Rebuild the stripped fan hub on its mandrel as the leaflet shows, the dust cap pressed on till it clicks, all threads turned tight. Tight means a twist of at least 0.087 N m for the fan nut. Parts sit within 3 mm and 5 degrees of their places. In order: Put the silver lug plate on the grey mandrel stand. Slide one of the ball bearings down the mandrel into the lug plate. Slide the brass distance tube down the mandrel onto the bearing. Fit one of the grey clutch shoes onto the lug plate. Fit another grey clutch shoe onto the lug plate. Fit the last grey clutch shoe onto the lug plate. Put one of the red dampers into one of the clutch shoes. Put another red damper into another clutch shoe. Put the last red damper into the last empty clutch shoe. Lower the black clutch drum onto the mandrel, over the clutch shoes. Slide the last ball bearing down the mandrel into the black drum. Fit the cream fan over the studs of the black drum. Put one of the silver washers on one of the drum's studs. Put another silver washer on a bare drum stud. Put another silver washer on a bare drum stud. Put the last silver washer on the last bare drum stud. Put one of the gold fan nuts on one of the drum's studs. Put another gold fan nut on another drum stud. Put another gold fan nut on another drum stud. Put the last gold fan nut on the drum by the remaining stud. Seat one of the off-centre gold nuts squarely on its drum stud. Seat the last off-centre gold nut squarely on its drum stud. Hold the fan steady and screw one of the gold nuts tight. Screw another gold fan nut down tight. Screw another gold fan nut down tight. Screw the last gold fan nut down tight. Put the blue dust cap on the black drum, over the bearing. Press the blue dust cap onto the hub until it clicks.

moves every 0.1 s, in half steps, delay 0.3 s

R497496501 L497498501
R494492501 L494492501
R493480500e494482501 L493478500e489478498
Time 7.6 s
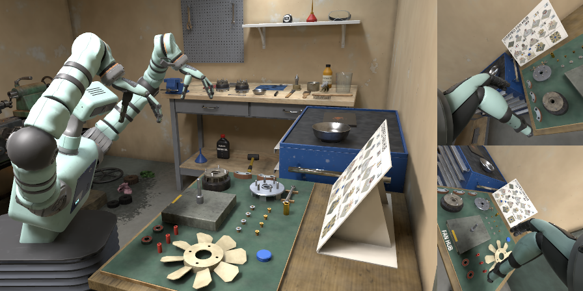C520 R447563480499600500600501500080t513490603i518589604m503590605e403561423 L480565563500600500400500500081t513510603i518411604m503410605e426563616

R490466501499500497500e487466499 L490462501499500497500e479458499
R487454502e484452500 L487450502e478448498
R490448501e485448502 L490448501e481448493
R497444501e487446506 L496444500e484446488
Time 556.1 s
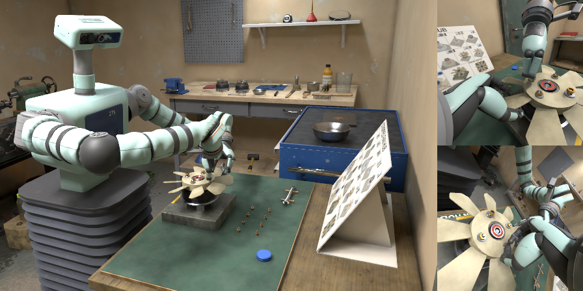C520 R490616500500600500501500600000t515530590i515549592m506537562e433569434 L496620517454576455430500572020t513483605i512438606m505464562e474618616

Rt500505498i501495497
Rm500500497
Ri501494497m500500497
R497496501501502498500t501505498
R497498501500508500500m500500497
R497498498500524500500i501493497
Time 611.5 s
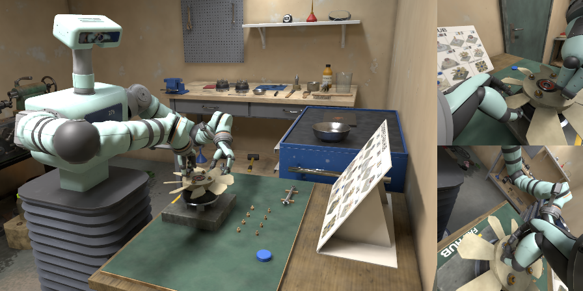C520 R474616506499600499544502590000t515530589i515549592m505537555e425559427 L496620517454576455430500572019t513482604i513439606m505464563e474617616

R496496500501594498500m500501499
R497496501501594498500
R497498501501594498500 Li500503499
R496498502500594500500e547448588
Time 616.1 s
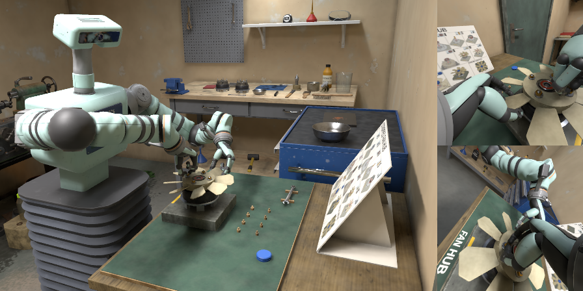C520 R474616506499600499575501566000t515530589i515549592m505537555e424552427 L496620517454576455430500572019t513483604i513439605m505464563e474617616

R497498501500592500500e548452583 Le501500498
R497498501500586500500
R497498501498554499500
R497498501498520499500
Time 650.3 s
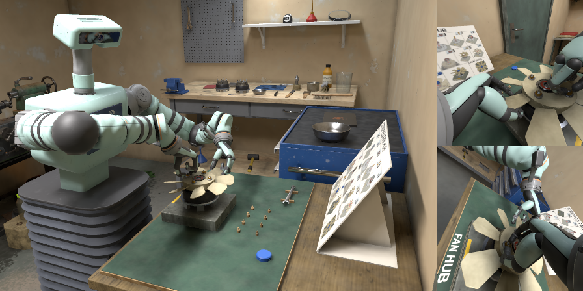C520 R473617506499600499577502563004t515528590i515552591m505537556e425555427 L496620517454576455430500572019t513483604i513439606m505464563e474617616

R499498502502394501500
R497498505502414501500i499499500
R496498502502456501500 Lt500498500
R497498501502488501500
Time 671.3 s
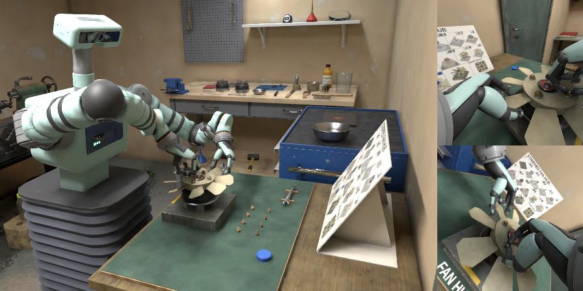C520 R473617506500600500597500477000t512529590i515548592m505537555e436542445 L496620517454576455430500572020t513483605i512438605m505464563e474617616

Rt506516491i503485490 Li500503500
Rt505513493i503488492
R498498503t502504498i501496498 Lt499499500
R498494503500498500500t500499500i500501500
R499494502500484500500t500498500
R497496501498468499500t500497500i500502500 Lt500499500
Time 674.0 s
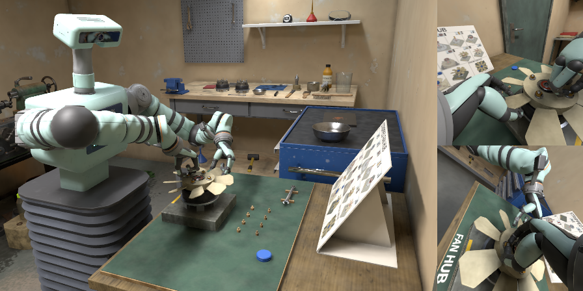C520 R474617506500600500580500560001t515529589i516549591m505537561e425552428 L496620517454576455430500572019t513483604i513439605m505464563e474617616

R497500501500524500500t501506498i501493497m500500498
R497500501500524500500e512492515
R496500500498522499500
R497500501498522499500t502508497i501492496m500500499 Lt499498500
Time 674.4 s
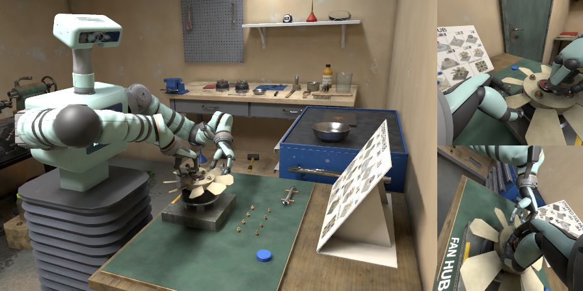C520 R474617506500600500589500545000t515530589i516548591m505537559e426552429 L496620517454576455430500572020t513483605i513439606m505464563e474617616

R497500501500524500500
R496500500500524500500t502509496i501491495m500500499
R497500501500522500500 Li500503499
R497500501500522500500t503510495i502490494m500500499
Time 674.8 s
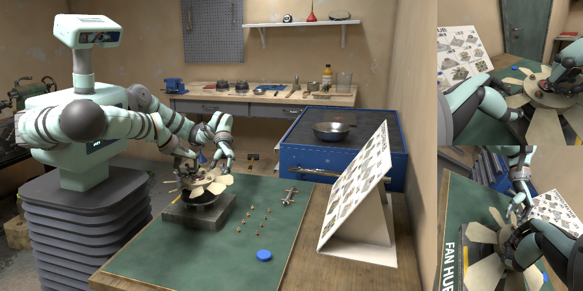C520 R474617506500600500596500529000t514530589i516548591m506537557e428550432 L496620517454576455430500572020t513483605i513439606m505464563e474617616

R496500500500524500500
R497500501500524500500t504511494i503489493m500500499
R496500502500524500500
R496500502500522500500t504513494i503488493m500500499 Li500502500
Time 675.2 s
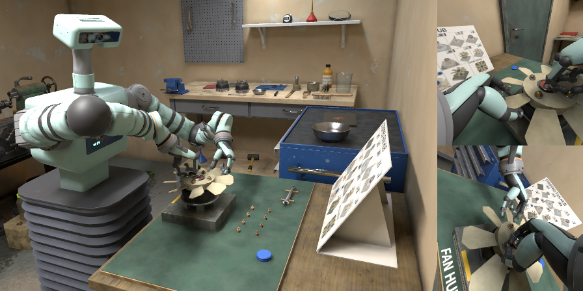C520 R473617506500600500599500512000t513530590i515548591m506537556e431548435 L496620517454576455430500572019t513483605i513439605m505464563e474617616

R496500502500514500500
Rt504514493i503487492 Li499502500
hold
Rt505515492i503486491m500501499
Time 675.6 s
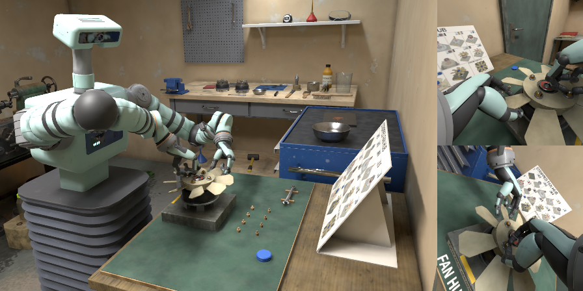C520 R473617506500600501600500494000t513530590i515548591m506537555e433546439 L496620517454576455430500572019t512483605i513439605m505464563e474617616

Rt504512494i503489494 Li500503499
R498496503t502504498i501496498m500500499
R497494505499496502500t500499500i500501500m500499501 Li501503499
R497492505498484499500t500498500 Lt501498499
R498494503498468499500t500497500i500502500
R497498501500450500500i500503500
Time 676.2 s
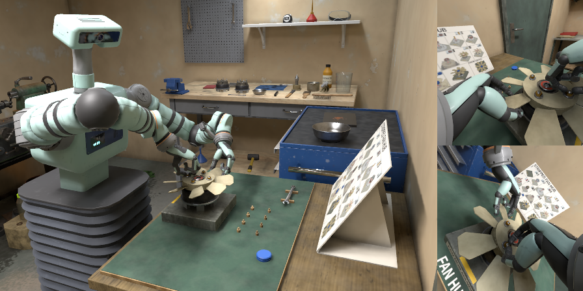C520 R473617506500600501600500492001t513530590i515548592m506538554e434546440 L496620517454576455430500572019t512483605i512439605m505464563e474617616

R498498499500434500500t501499500m500500502 Lt500499500i500503500
R498498499500428500500m500500504
R498498499502432501500m500500505
R499498502503458499500t501500501m500500505
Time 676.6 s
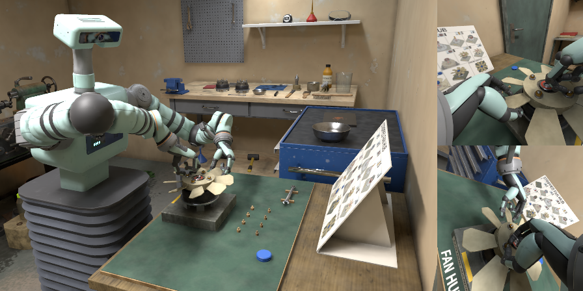C520 R473617507500600500599500516003t513527590i515550592m506537555e430549435 L496620517454576455430500572019t513482604i513438605m505464563e474617616

hold
R497496501500498500500
Ri500501500
hold
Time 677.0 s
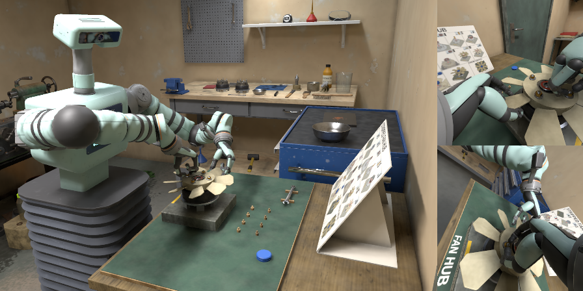C520 R473617507500600500582500557004t514527590i515552592m506536560e425552428 L496620517454576455430500572019t513482604i512439605m505464563e474617616

Rt501503500i500497500 Li501503500
R499500502t500505500i500495500 Lt499499500
R499502502
Rt500501500i501495500
Rt501503498i501497498
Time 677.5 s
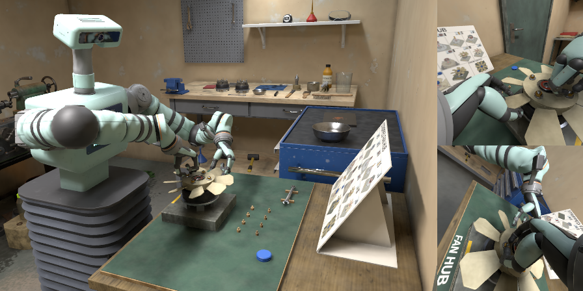C520 R473617507500600500581500558004t514527591i515552592m506537562e425552428 L496620517454576455430500572019t513482604i513439605m505464563e474617616

R497500501500506500500m500500499
R497500501500512500500m500500498
R497500501500518500500i500497498 Li500503499
R497500501500522500500t500505498i500495498m500500498
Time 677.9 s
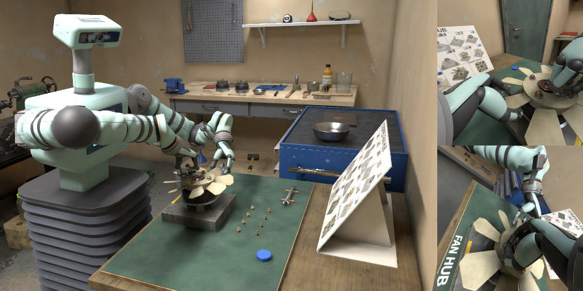C520 R474617507500600500582500557000t515529591i516548592m506537562e425552428 L496620517454576455430500572019t512483604i513439606m505464563e474617616

R497500501500522500500
R497498501500522500500t501506497i501494498m500500498 Lt500499501
R497498501500524500500 Li499503500
R497500501500524500500t502508497i501493497
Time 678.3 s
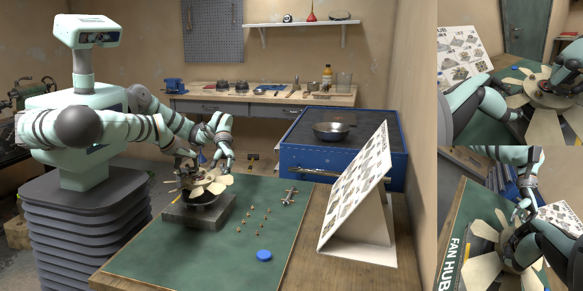C520 R473617507500600500589500545000t514530590i515548591m506537560e426552429 L496620517454576455430500572019t512483604i513439605m505464563e474617616

R497500501500522500500t502508496i501492496m500500499
R497500501498522499500e512488515
R497500501498524499500t503509495i502491495m500500499 Lt501498499
R497500501500524500500 Li501504500
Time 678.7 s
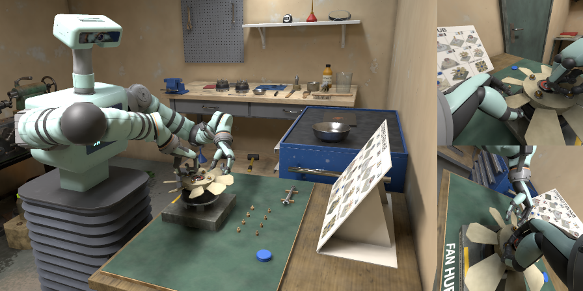C520 R473617507500600501596500529000t513530590i515548592m506537558e428551431 L496620517454576455430500572020t512484605i512439605m505464563e474617616

R497500501500524500500t503511495i502490494m500500499 Lt501498499
R497500501500522500500 Lt500498499
R497500501500522500500t504512494i502489493m500500498
R497500501499524502500 Li500503499
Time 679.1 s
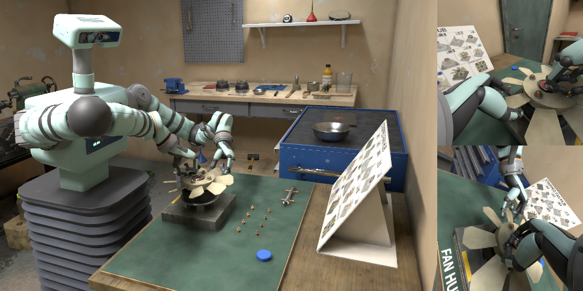C520 R473617506500600500599500511000t513530590i516548592m506537557e431549435 L496620517454576455430500572019t513483605i512439606m505464563e474617616

R497500501499524502500t505513493i503488493 Lt500499500
R496500502500522500500
R496500502500514500500t505514492i503487492m500501499 Li501503499
hold
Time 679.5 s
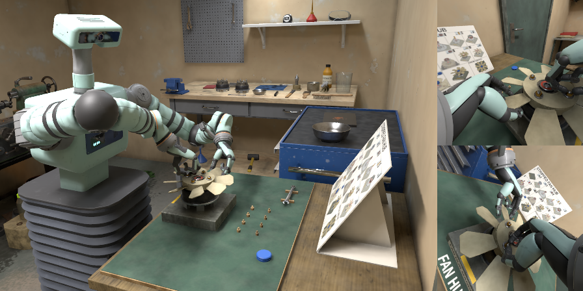C520 R473617506500600500600500494000t513530590i515548592m506537555e433547439 L496620517454576455430500572018t513482604i513439606m505464563e474617616

Rt505516491i503486491
hold
R497498501i503485490m500500499
Rt505517490i503484490 Lt500499501
Li500503500
hold
R497498501 Lt500499500
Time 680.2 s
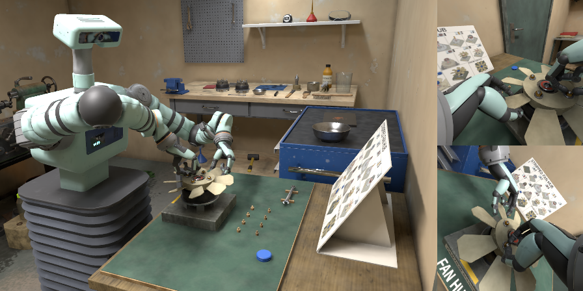C520 R473617506500600500599500486001t513530590i516548592m506538553e435545442 L496620517454576455430500572019t513483605i513439605m505464563e474617616

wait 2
Lt500499499i500504499
Rt505517490m500500499
Rt503508496i501492496 Lt500505500i499498500
Rt500499500i500499500m500500501 Lt500509500i499493500
Ri500501500m500500501 Lt500510500i500492500
R497498501t500498500i500502500 Lt500505500
Rt500497500i500503500
Rt500496500i500504500
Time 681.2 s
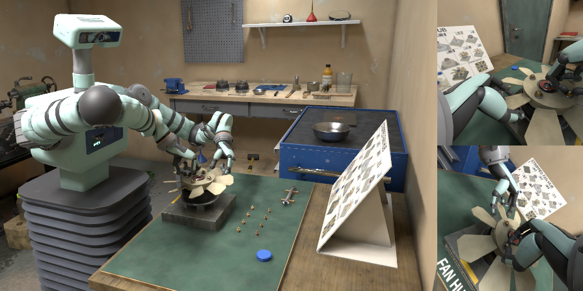C520 R473617506500600500599500486001t513529590i516548592m506538553e435545442 L496620517454576455430500572027t513488605i512435605m505464563e474617616

Rt501496500i499505500m500499503 Lt500499500
Rm500500505
Rm500500505
Rt501499500m499500505
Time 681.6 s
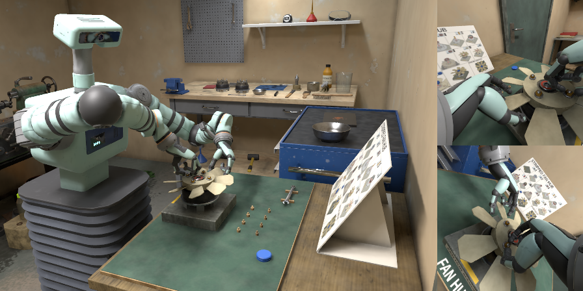C520 R473617506500600500599500486006t513526590i516552592m506538554e435545442 L496620517454576455430500572032t513492605i513431605m505464563e474617616

R497492501m499499504
R497482501
R499476502 L499490502
R497474501 L502476504
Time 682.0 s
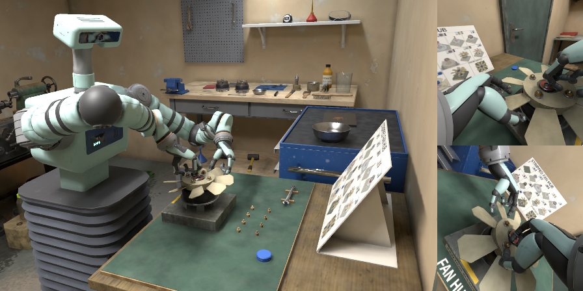C520 R473617506500600500599500485009t514524590i515555592m505537560e435545442 L496620517454576455430500572032t513491605i513431605m505464563e474617616

R497476501 L504468505
R497486501 L502464504
L499456502
R498496499 L497448501
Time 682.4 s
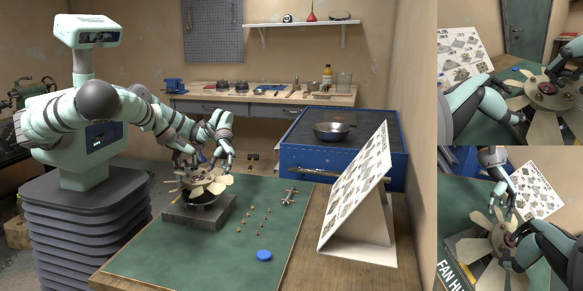C520 R473613507500600500599500486009t514524590i515555592m505536562e433542442 L497617518454576455430500572031t513491605i513431605m505464563e475616617

L497458501
L498478499
L498490499
hold
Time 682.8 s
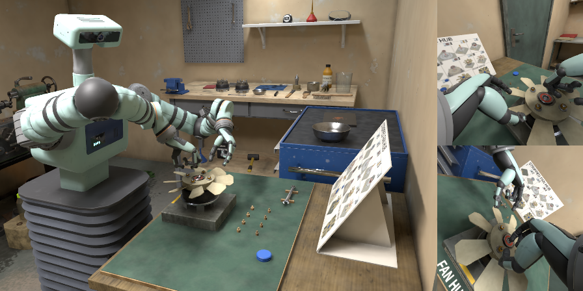C520 R473612507500600500599500485009t514524590i515555592m505536562e433541442 L497608518454576455430500572031t513491605i513431605m505464563e479610617

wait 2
Rt500499502i500501502m500500502
Rt500494508i499509509m500501512
Rt500482513i501521513m499515531
Rt500473512i503527510m500535540
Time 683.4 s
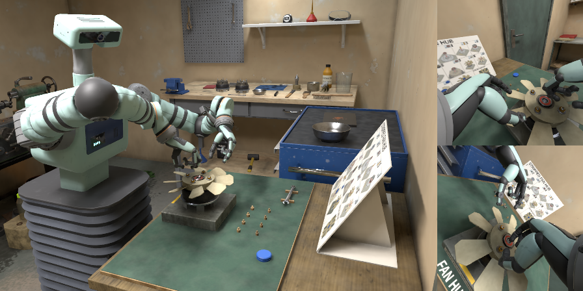C520 R473612507500600500599500485009t514524590i515555592m505536562e433541442 L497606518454576455430500572031t513491605i513431605m505464563e480608617

Rt500473506i504521504m501545530
Rt498482500i505511500m501537513
Rt498491498i503506499m501524502
Ri502503499m500512500
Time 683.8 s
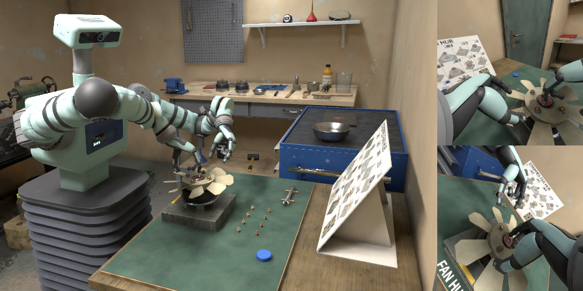C520 R473612507500600500599500485053t514503605i516580606m504556599e433541442 L497606518454576455430500572031t513491605i513431605m505464563e480608617

Rt500501500i501500500m500502499
R501482494t500507501i501494500m500491499
R508460486500502500500t500511501i500488501m500489500
R524462465500504500500t500514501i500489500m500488500
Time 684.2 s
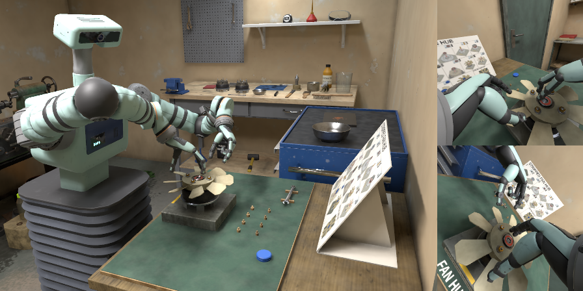C520 R473612507500600500599500485080t513490603i520588605m505588606e433541442 L497606518454576455430500572031t513491605i513431605m505464563e480608617

R545480438500508500500t500512500i500490500m500495500
R558494421498510499500t500504500i500497500m500495500
R563502417498508499500t500504500i500496500m500496500
R562506418501508498500t500504500i500499500m500498500
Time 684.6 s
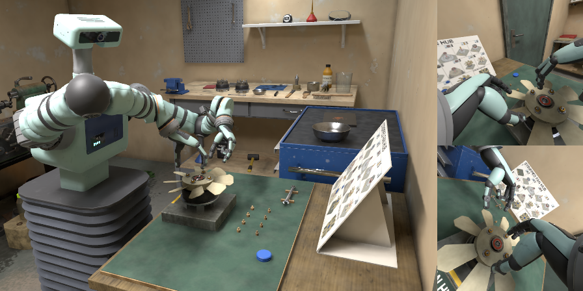C520 R478605501500600500599501483061t513502605i520576606m505576605e430538439 L497606518454576455430500572031t513491605i513431605m505464563e480608617

R562506418501510498500t500512499i500496499m500495499
R561506420498510499500t500501500i500500499m500499500
R561506420498510499500t500508500i500495500m500495500
R561506420499508497500t500495500i500501500m500501500
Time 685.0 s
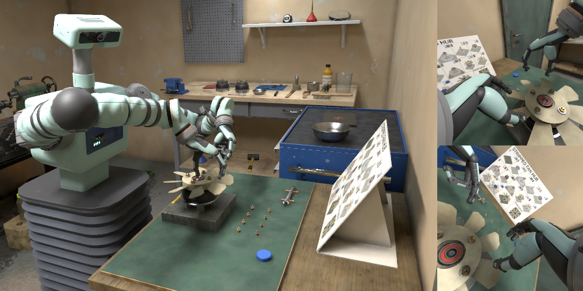C520 R492607483499600501597501477051t513508605i520572606m505572605e425544431 L497607518454576455430500572031t513491605i513431605m505464563e480608617

R562506418499508497500m500501500
R563508421499510497500i500502500
R561512423499510497500
R556530429498508499500
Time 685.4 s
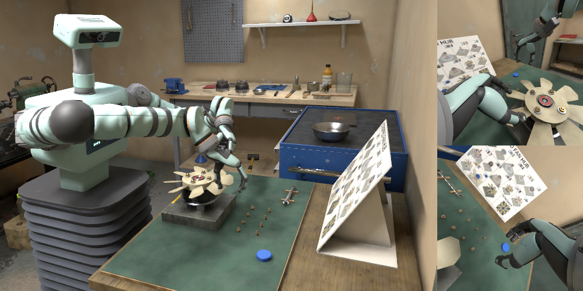C520 R506609465499600501595501470044t513512605i520569605m505569605e424550428 L497606518454576455430500572031t513491605i513431605m505464563e480608617

R549550436498508499500
R535572454
R520588475499502497500e522554518
R508584491
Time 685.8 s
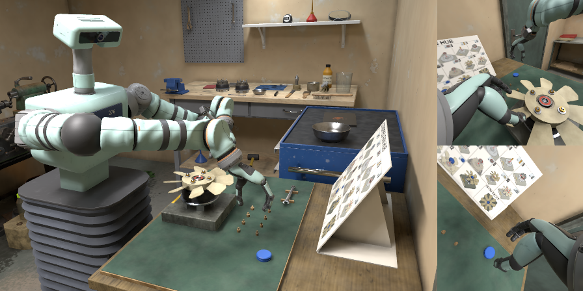C520 R520614448499600501593501464050t513508604i520571605m505571605e428557430 L497606518454576455430500572031t513491605i513431605m505464563e480608617

R500568500
R498546503
R497520501
hold
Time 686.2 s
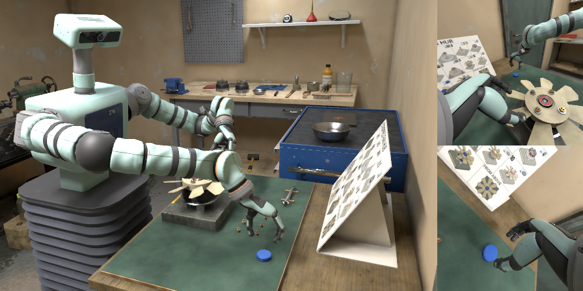C520 R524632442499600501592501462050t513508604i520571605m505571605e432568433 L497607518454576455430500572031t513491605i513431605m505464563e480608617

R496498502
hold
hold
R497500501
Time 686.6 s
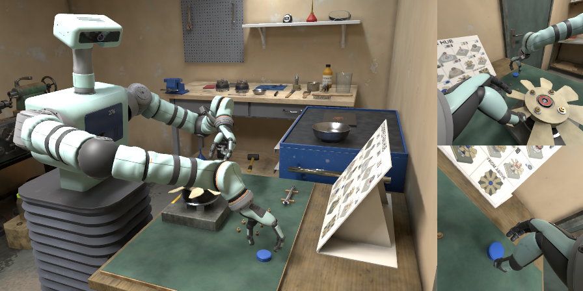C520 R524637442500600500593500462050t513508604i520571605m505571605e433571434 L497606518454576455430500572031t513491605i513431605m505464563e480608617

R498516503
R498530503
R498528503
R497516501498502499500
R497508501
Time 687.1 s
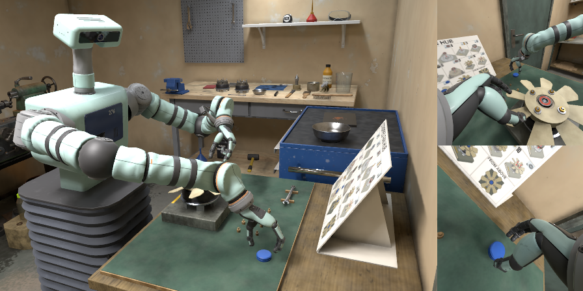C520 R524639443500600500593500462050t513508604i520571605m505571605e433573434 L497606518454576455430500572031t513491605i513431605m505464563e480608617

R497502501500500500500
hold
hold
R497496501t500504500i500497500m500498500
